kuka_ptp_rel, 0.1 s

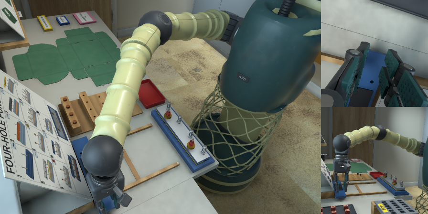R joints 107 3 57 48 -56 -80 -39, 974 38 69, 0 0 -100, 97 -26 0, 27. Torso joints 442. Base. Camera 1132 301 756, -55 -45 -70, -70 71 11

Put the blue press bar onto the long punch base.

PTP_REL {A1 -0.26, A2 0.03, A3 -0.27, A4 0.28, A5 -0.01, A6 0.57, A7 0.12}
GRIP(66.2)
